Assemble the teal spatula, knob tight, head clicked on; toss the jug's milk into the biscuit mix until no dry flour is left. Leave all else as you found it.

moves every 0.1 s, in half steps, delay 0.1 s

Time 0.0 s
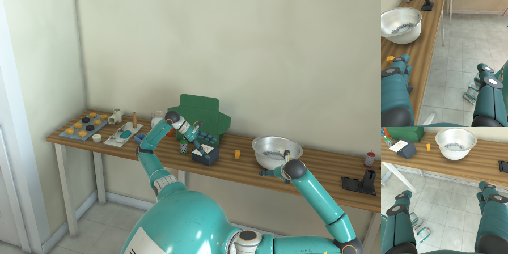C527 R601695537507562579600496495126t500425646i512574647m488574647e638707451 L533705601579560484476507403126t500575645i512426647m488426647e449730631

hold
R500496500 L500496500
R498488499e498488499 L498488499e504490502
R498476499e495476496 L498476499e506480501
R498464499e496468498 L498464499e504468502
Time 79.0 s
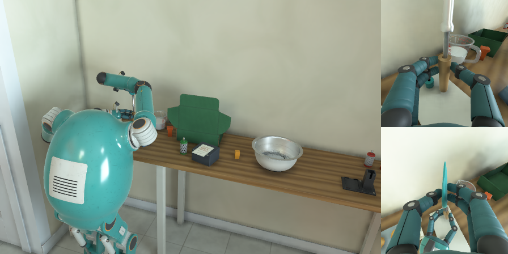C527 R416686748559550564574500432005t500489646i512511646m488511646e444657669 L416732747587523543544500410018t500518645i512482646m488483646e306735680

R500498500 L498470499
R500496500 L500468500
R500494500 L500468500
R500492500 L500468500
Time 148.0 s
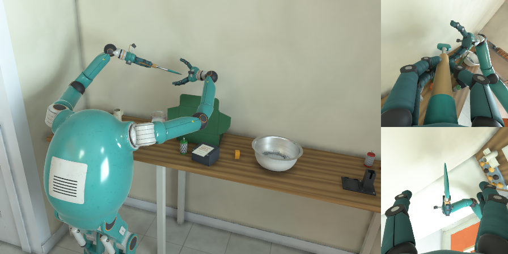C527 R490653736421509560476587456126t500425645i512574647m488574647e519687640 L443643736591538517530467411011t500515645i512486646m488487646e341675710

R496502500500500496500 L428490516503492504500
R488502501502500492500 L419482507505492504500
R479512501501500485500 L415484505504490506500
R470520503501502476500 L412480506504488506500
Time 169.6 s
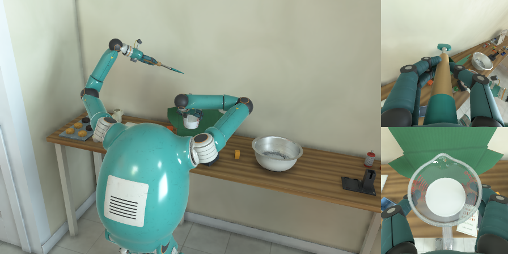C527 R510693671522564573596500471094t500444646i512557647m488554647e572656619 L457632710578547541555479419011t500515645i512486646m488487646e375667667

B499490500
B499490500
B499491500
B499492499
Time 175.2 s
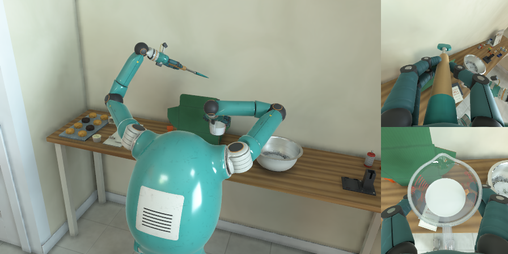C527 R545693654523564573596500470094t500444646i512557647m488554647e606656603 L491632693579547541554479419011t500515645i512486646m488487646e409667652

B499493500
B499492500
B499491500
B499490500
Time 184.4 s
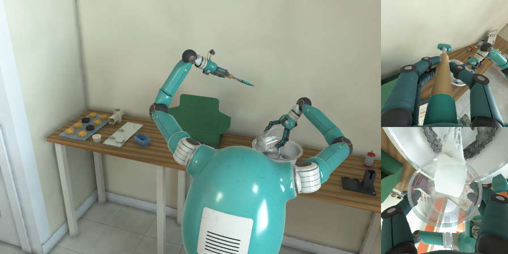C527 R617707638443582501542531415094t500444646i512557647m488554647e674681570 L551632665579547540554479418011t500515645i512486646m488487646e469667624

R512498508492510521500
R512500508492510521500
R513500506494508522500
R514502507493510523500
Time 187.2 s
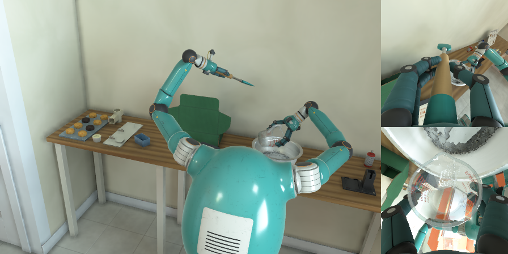C527 R619705640432573501532531411094t500444646i512557647m488554647e675684570 L551632665579547540554479418011t500515645i512486646m488487646e469667624

R491486491506492483500
R491488491508492484500
R491488491508492484500 L500500500498498499500
R492486489508492484500 L500500500487492494500
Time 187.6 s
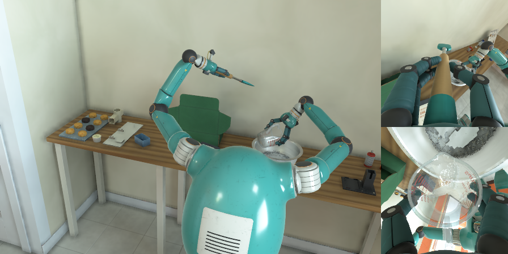C527 R617703638443582502542531415094t500444646i512557647m488554647e674680571 L551632665579547540554479418011t500515645i512486646m488487646e469667624

R492484489509492482500 L501498498477486487500
R496486489509492482500 L504500495469482485500
R501486489508492484500 L510504494467482486500
R508486488508494484500 L520510490463480489500
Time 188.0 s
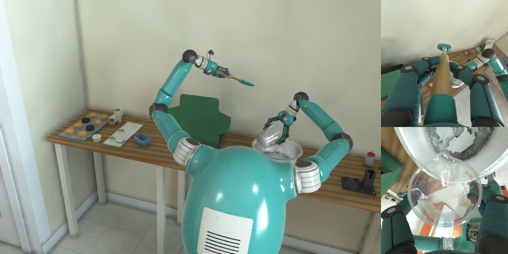C527 R616701636455589504551530420094t500444646i512557647m488554647e673675571 L552632665578547540559464428011t500515645i512486646m488487646e469667624

R515484487509496482500 L530516488460476492500t500470483i500530483m500523489
R522482486511498483500 L538516485460472492500
R523482485511498483500 L545520482457470492500
R524484483511496483500 L547522481454470493500
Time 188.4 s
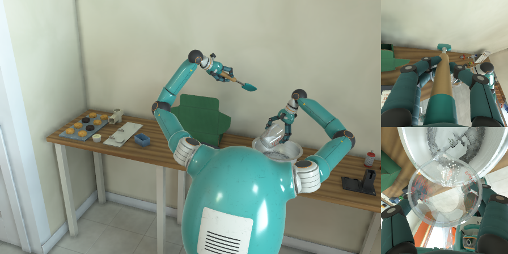C527 R619699634467594509558528423094t500444646i512557647m488554647e675671569 L558636663575553540567442454011t500515645i512486646m488487646e472665625

R526484484511496483500 L546522482455468492500
R526482484511498483500 L546522482455464492500
R525482485511498483500 L547522481455462492500
R528480483509498482500e513478477 L545520480455460492500
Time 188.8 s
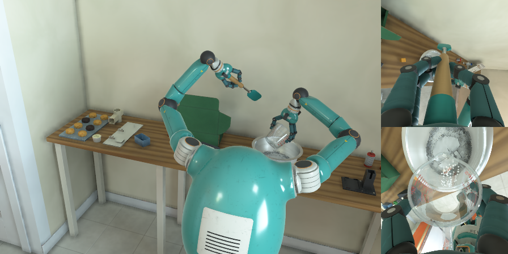C527 R625696631479596517563526427094t500444646i512557647m488554647e678667565 L568641659568563538570429493011t500515645i512486646m488487646e481661627

R532480480509496482500e516478472 L546522482457458492500
R537478478511496483500e517480470 L546522482458458491500
R543476476510498485500e518482467 L547520481458456491500
R544480474508498484500 L546524482457454492500
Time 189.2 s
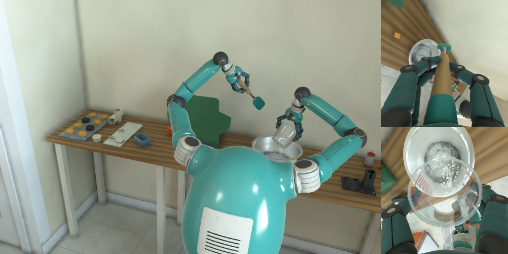C527 R632692627492597525568523431094t500444646i512557647m488554647e681663559 L578646655560571537560430537011t500515645i512486646m488487646e491658629

R544476474510498485500 L547520481460452492500
R544476474510498485500 L546522482461450492500
R544476474510498485500 L546522482463450493500
R544476474510496485500 L547522481465450494500e548476492
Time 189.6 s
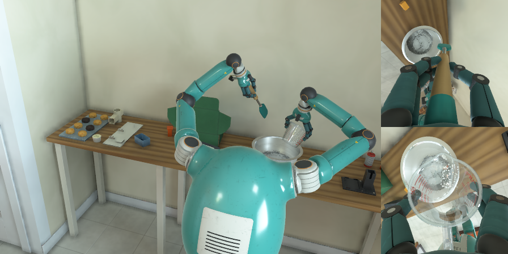C527 R644687621505594532572519434094t500444646i512557647m488554647e686660549 L589652650550580534532447578011t500515645i512486646m488487646e506654630

R545478475509496482500 L547522481465448494500e543476490
R545478475509498482500 L545520480468448493500e551486491
R544482474510498485500 L546524482470448494500e552486490
R544482474510498485500 L546520482473448496500e546472482
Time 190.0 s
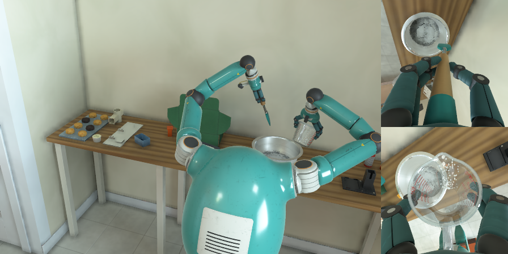C527 R653683617515591538576514436094t500444646i512557647m488554647e689658542 L598657647542585531500465594011t500515645i512486646m488487646e514651628

R546484474510498485500 L547520481472448498500
R546486474510498485500 L545522480474450499500
R546486474510498485500 L546524482479450498500
R546486474508498484500 L541524484481452498500e545488480
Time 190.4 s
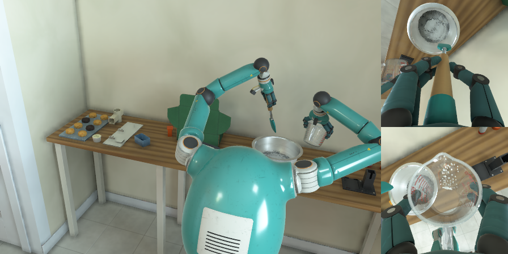C527 R663680611525585546578510439094t500444646i512557647m488554647e692657530 L608662643531591528463485592011t500515645i512486646m488487646e526647624

R546486474508498484500 L534528485482452496500e536484482
R544486473510496485500 L522532491483454494500
R544486473510496485500 L514536494486458493500
R540486477509498486500 L508534497488460492500
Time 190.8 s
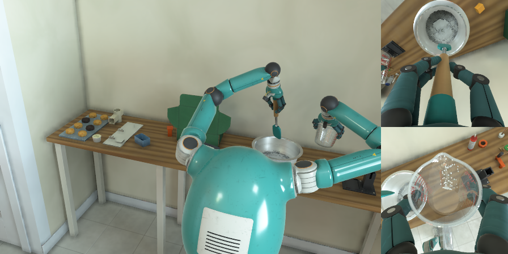C527 R675678605535577553581504441094t500444646i512557647m488554647e694657514 L616669640523594525429499571011t500515645i512486646m488487646e535646621

R534488481508500488500 L503532499491464491500
R525492485504500491500 L498524499493472492500
R516494490503498495500 L497514501495480493500
L497506501497490496500
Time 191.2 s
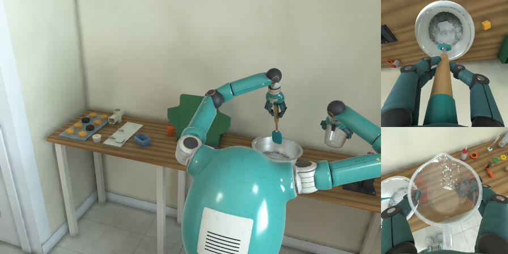C527 R682676602540572557581500442094t500444646i512557647m488554647e693656507 L617675639523594525415506553011t500515645i512486646m488487646e534649622

R501496498501500498500
R498496499
hold
hold
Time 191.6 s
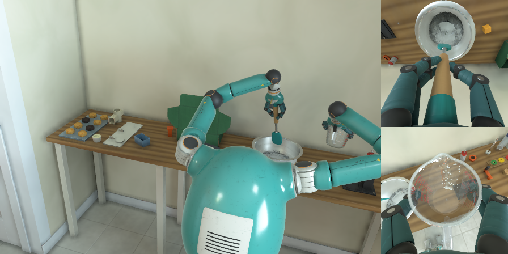C527 R683676601541571558582500442094t500444646i512557647m488554647e693656505 L616676640523594525413508549011t500515645i512486646m488487646e534650623

L501498498
hold
L476526499497498501500
L430578502488494501500
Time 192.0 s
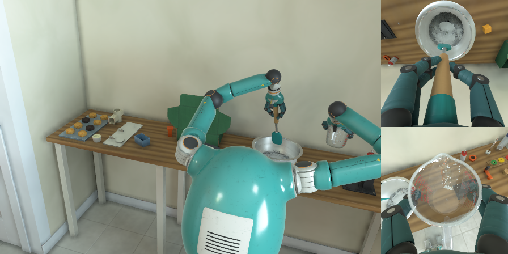C527 R682676601541571558582500442094t500444646i512557647m488554647e693656505 L617676639523594525413508549011t500515645i512486646m488487646e534650623

L403590506486494502500
L406552510489498504500
L437520511
L474522512499500502500
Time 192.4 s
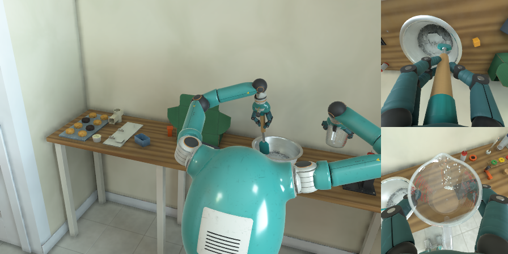C527 R682676602541571558582500442094t500444646i512557647m488554647e693656505 L599691641521596518412511546011t500515645i512486646m488487646e517659630

L499532511501504503500
L505536513503510504500
L511538523508530506500
L518534536516558508500
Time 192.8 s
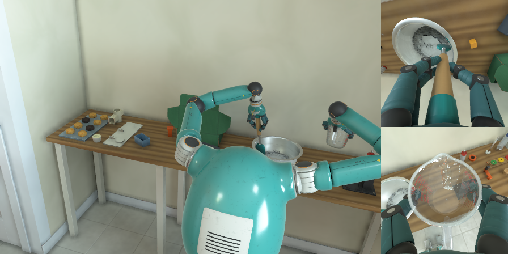C527 R683676601541571558582500442094t500444646i512557647m488554647e693656505 L597697643521596518414510549011t500514645i512486646m488487646e513663632

L524526543522578510500
L526512542525584512500
L528504538526584510500
L533502532526584510500
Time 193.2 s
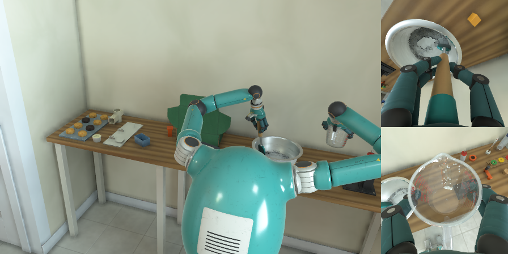C527 R682676601541571558582500442094t500444646i512557647m488554647e693656505 L602702651524595519450496586011t500514645i512486646m488487646e516667632

L541502525528584511500
L548500516528586511500
L552500507529588514500
L555502498531588515500
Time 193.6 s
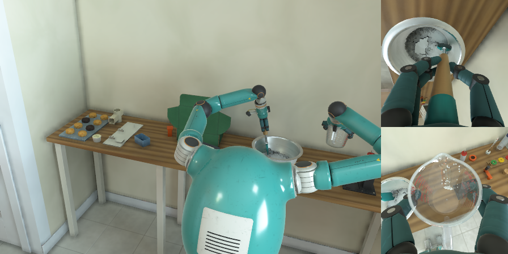C527 R682676601541571558582500442094t500444646i512557647m488554647e693656505 L612703657529594519520475595011t500515645i512486646m488487646e526667630

L555502487530590517500
L554500475530590517500
L551500465530590517500
L546500456529590518500
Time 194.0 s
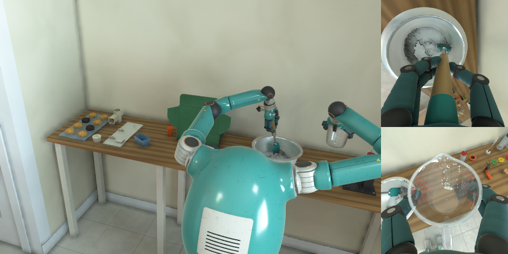C527 R682676601541571558582500442094t500444646i512557647m488554647e693656505 L624704654530594520577465554011t500515645i512486646m488487646e537665626

L539498448528590520500
L530498443526588519500
L519498443523586520500
L508498442523584520500
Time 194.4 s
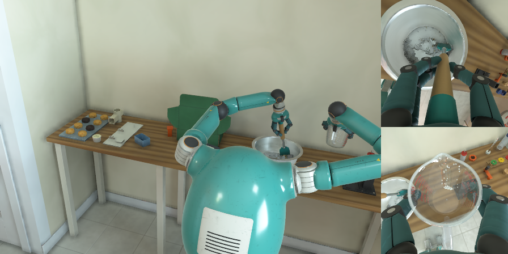C527 R682676601541571558582500442094t500444646i512557647m488554647e693656505 L632703644528594519596472495011t500515645i512486646m488487646e542664624

L499496442522582519500
L490496446519582520500
L481496453518582522500
L474496458516582521500
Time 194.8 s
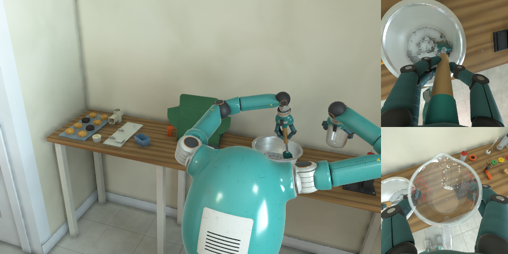C527 R682676601541571558582500442094t500444646i512557647m488554647e693656505 L632703632525595518576492436011t500514645i512486646m488487646e544662622

L467496466516584521500
L462496473516586521500
L458496482515586523500
L456498490515586523500
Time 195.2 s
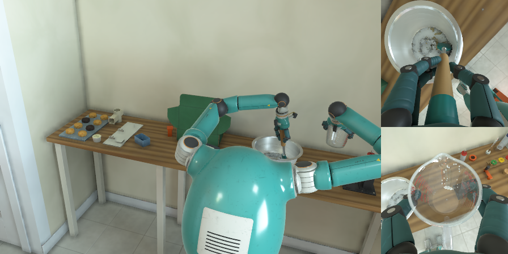C527 R683676601541571558582500442094t500444646i512557647m488554647e693656505 L625702624521596517523512403011t500514645i512486646m488487646e540660624

L454498498515588520500
L453498506515590520500
L452498512515590519500
L453498519515592519500
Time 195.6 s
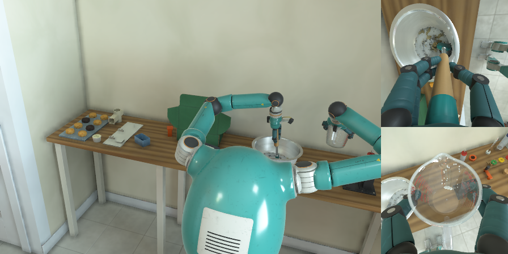C527 R682676601541571558582500442094t500444646i512557647m488554647e693656505 L614702624517597516449523417011t500514645i512486646m488487646e530660627

L456502532513572515500
L462510546508534506500
L479512557504508500500
L502512561504500497500
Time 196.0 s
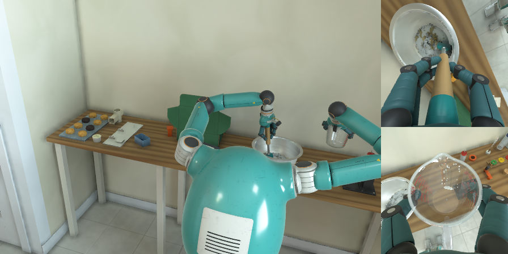C527 R682676601541571558582500442094t500444646i512557647m488554647e693656505 L606703630517597516419523446011t500515645i512486646m488487646e523662630

L526510548505498498500
L541506526506498496500
L546494502
L540480477
